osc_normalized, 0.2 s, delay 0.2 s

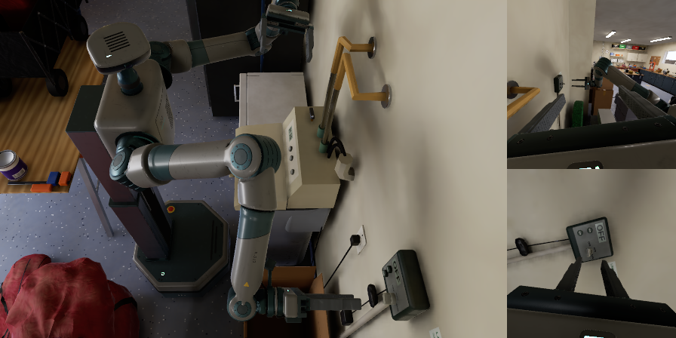R 657 -625 1398, 100 -1 -3, 2 -38 92, 46. L 528 30 1592, -7 -100 -7, -97 5 22, 128. Camera 425 -829 2288, 0 55 -84, 100 -1 0

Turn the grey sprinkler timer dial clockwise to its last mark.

[0.005, 0.002, 0.000, -0.001, -0.005, 0.000, 0.28, -0.003, 0.002, 0.001, 0.000, 0.000, 0.000, -1.00]
